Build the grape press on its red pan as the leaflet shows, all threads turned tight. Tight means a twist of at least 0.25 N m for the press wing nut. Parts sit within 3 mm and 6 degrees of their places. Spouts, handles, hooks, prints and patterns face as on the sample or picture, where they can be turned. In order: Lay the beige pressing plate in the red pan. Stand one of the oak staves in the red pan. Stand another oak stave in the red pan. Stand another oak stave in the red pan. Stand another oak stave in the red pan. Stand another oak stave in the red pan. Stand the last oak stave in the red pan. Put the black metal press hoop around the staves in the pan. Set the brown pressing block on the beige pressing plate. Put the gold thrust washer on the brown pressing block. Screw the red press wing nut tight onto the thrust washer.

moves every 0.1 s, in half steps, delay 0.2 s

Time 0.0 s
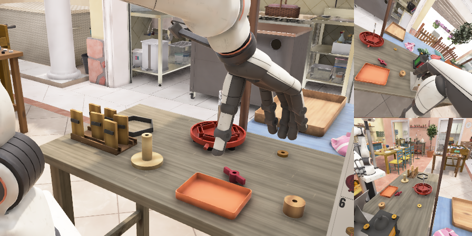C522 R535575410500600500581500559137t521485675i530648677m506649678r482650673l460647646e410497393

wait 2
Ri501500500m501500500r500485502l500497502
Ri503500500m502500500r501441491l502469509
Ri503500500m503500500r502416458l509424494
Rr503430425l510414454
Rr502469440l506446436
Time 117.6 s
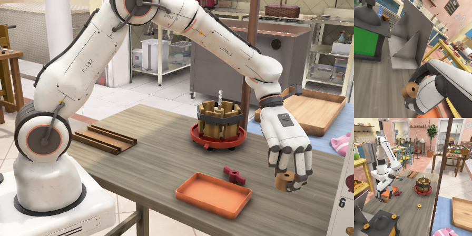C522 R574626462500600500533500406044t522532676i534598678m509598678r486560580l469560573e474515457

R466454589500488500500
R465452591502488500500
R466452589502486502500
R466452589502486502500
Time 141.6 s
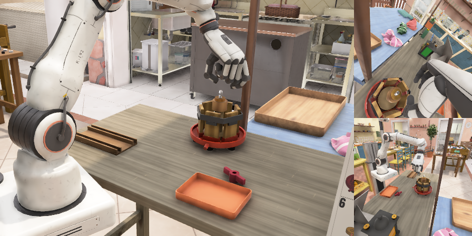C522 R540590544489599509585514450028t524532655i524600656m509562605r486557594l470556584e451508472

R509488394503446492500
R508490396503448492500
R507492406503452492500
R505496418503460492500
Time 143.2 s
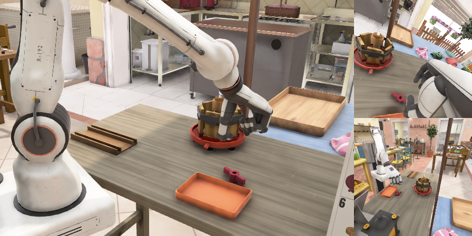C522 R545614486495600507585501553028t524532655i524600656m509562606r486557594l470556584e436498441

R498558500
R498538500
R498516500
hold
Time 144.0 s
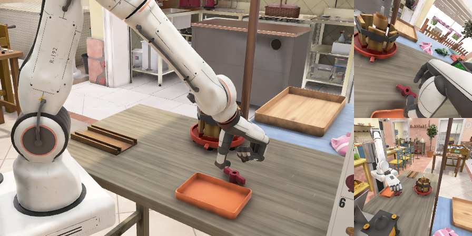C522 R545633485495600507584500554028t524532655i524600656m509562606r486557594l470556584e448500443

hold
R500498502
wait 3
Ri500501501
Rt500496507i499508510m499500509
Rt500481518i502524520m498511538
Rt500466521i504538519m498548565
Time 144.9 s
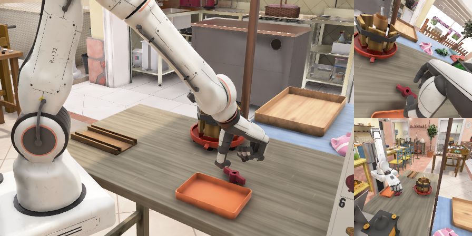C522 R545633485495600507584500554028t524532655i524601657m509562606r486557594l470556584e448500443

Rt500462513i509532510m501581558
Rt499473503i508517502m502573530
Rt498488498i506506499m502537504
Rt498494498i502505498m501514499
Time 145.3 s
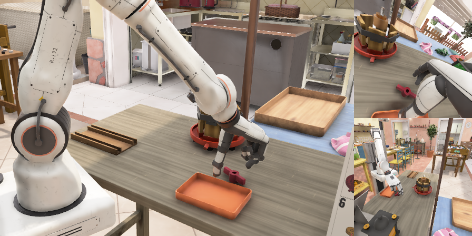C522 R545633485495600507584500554119t524494677i530642679m508624677r486557594l470556584e448500443

Rm500505500
Ri501507498
hold
hold
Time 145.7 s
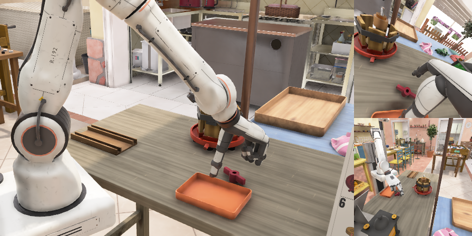C522 R545633485495600507584500554137t522485675i533643679m509649678r486557594l470556584e448500443

hold
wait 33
R500500500t500507501i500498500m500498500
R500502502t500513502i500493501m500492500
Rt500517501i500488501m500488500
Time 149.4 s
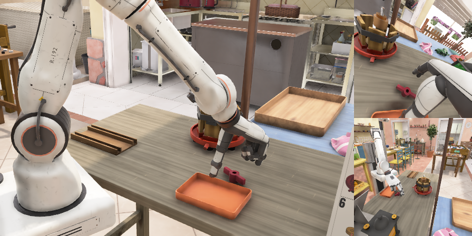C522 R545633485495600507584500554137t522484675i534649677m509649678r486557594l470556584e448500443

R498500502t499513500i500486500m500488500
R498500502t499511500i500488500m500488500
Rt500512500i500489500m500488500
R498500500t500515500i500488500m500488500
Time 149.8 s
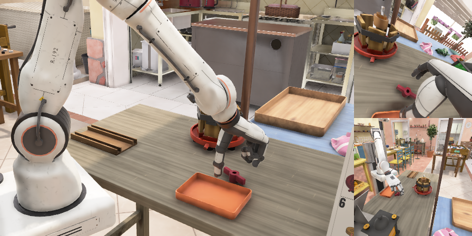C522 R545633486495600507584500554110t521503676i534633678m509636678r486557594l470556584e448501443

R498500500t500513500i500488500m500488500
R500502502t500510500i500488500m500488500
Rt500509500i500488500m500488500
Rt500508500i500488500m500488500
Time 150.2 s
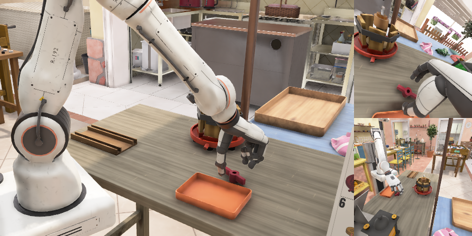C522 R544634486495600507584500554079t521519677i534618678m509620678r486557594l470556584e448501443

R498500502t500508500i500488500m500488500
Rt500509500i500489500m500488500
Rt500508500i500495500m500495500
R500502500t500503500i500496500m500495500
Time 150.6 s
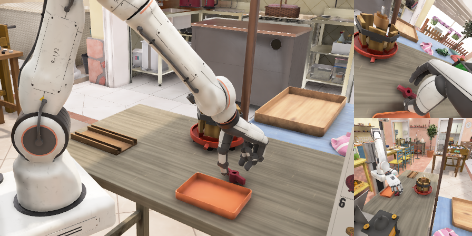C522 R544634487495600507584500554053t521529677i534603678m509604678r486557594l470556584e449501444

R500506500t500498500i500499500m501500500
R498520500t500502499i500497499m500497499r500500499
R498532500t500502500i500499500m500498500r500500501
R498532500t500504500i500498500r500499500
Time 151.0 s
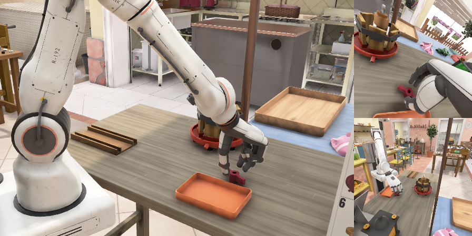C522 R545635487495600507584500554044t521533677i534598678m509599678r486557594l470556584e449501444

R498524500t501507499i499496500m500497500r500500497l500500497
Rt500500501i500501500m500500501r499500500l500500501
R498502500t500498500i500502500m500501500r500500501l500500501
hold
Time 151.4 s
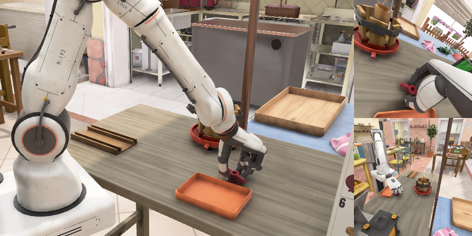C522 R544642487495600507584501554035t522539676i533594678m509596678r486557592l470556583e454503445

Rt500503500i500497500m500496500
Rt500505500i500496500
Ri500496500m500495500
Rt500504500i500496500m500495500
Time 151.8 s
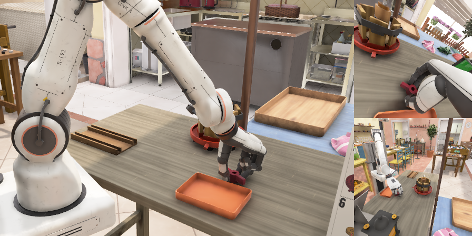C522 R544642487495600507584500554036t522538677i533595678m509595678r486557594l470556584e454503445

Rt500504500i500496500m500495500
Ri500495500m500495500
Rt500504500i500495500m500495500
Rt500499500i500495500m500499500
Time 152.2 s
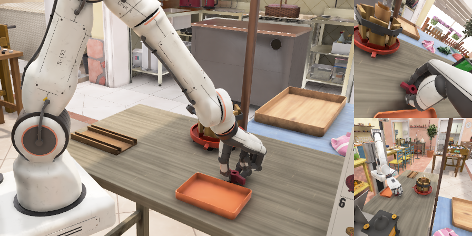C522 R544642487495600507584500554025t522543677i533590678m509589678r486557594l470556584e454503445

Rt500503499i500499500m500498499
Rt500509498i499498499m500496498r500501497l501500498
Rt501515496i499496498m500494497r500500496l501501496
Rt501511497i499497499m500495498r500500496
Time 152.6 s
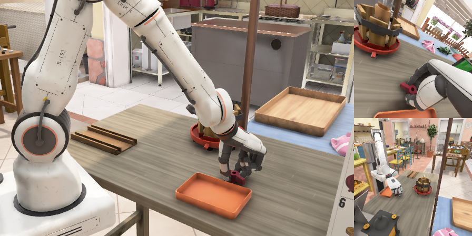C522 R544642487495600507584500554023t522543677i534587678m509587678r486557594l470556584e454503445

Rt501511497i500495499m500494498r500500496l501501496
Rr500500496l501501497
Rr500500496l500501497
Rt500512497i499495498r500501496l500501497
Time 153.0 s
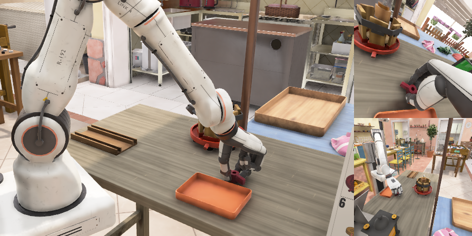C522 R544642487495600507584500554021t522545676i534587678m509587678r486557588l470557579e454503445

Rr500501496l500501497
R500498498t501512497r499501496l500501497
R500488500500498500500r499501496l500501497
R500474502
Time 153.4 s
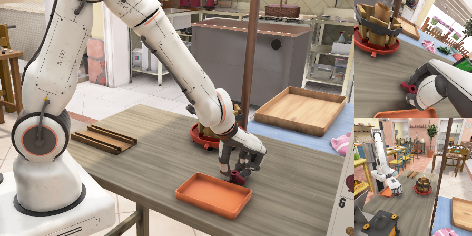C522 R544642487495600507584500554021t522545676i534587678m509587678r486558583l470558575e454503445

R498454514500492500500t501513497m499493498r500502498l500501498
R497442528500484500500
R497434548500474498500t501514496i499494498m499492496r500502499
R495430564500464498500t501515496i499493498
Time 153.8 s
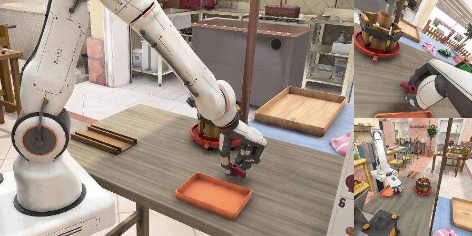C522 R544635489495600507582500558021t522545676i534587678m509587679r486559580l469560573e451502444

R493430574498458500500
R494432578500456500500m500492497
R495432582500454500500
R495432584502452500500
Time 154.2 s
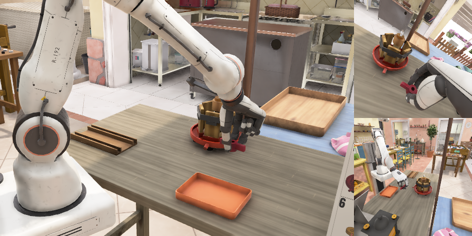C522 R543621503495600504563500577021t522545677i534587678m508587678r486561579l469560572e447501445

R493432586502452502500
R493434584502454502500
R493432584502454502500
R493434582502454502500
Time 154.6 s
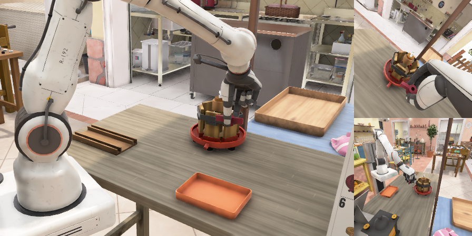C522 R543607521494600501533501595021t522545677i534587678m509587678r486561579l469560572e452503450

R493436582504454503500
R493438584504454503500
R493444584504454503500
R492456580502456502500
